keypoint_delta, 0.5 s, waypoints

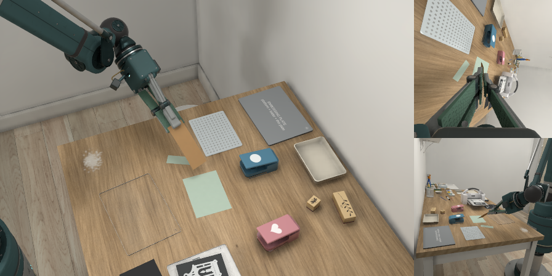R -127 1061 1011, 54 56 -62, 38 -83 -42, 1. Camera 1952, -2 75 66, 100 3 0

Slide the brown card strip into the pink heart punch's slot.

R658502374483488477476495480
